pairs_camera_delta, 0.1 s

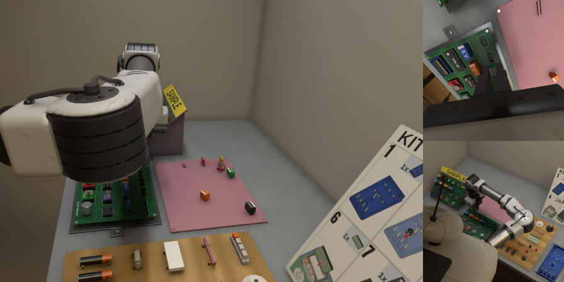R -157 40 804, -8 91 42, 99 2 13, 13. Camera 1293, 7 -91 -41

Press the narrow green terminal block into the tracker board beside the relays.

position x=-6 y=+11 z=+12 rotation rx=+0.5 ry=-7.2 rz=-3.3 grip=-12
